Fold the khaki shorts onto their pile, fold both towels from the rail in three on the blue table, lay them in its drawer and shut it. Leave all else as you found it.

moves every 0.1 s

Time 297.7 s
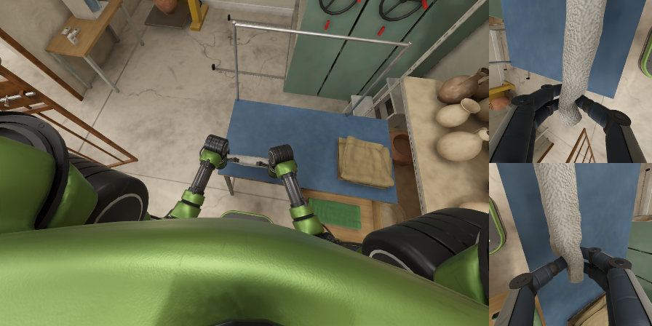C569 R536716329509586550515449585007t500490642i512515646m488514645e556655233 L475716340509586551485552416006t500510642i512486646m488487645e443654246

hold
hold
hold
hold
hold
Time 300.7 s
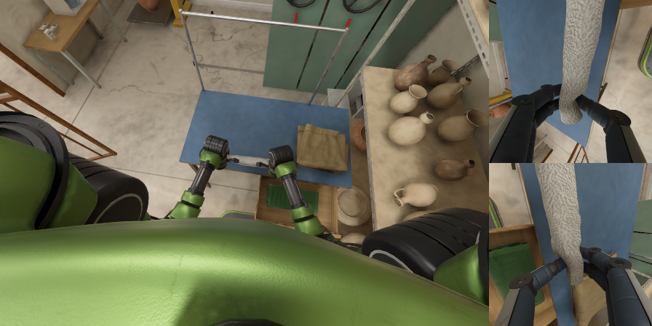C569 R536716328509586551515449584007t500490642i512515646m488514645e556655232 L475716339509586551485551416006t500510642i512486646m488487645e442654245

B489439499
B490445499
B492453499
B493461499
B494470499
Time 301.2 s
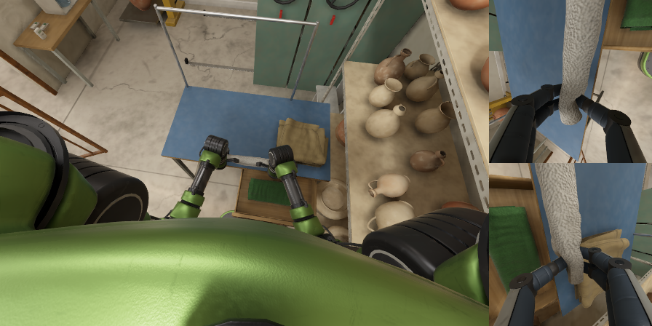C569 R535716328508586551515449584007t500490642i512515646m488514645e555655232 L474716339509586551485551416006t500510642i512486646m488487645e441654246

B496479500
B498490500
hold
hold
hold
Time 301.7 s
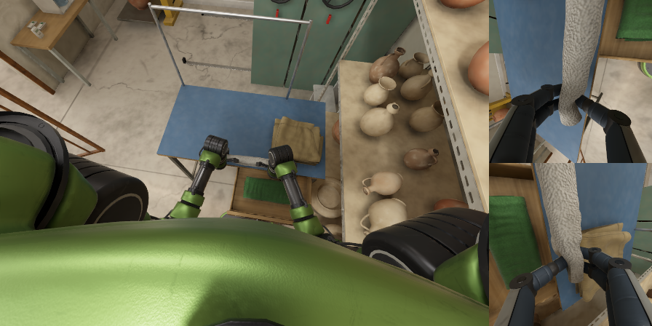C569 R535716328509586551515449584007t500490642i512515646m488514645e556655232 L475716339509586551485551416006t500510642i512486646m488487645e442654245

hold
hold
hold
hold
hold
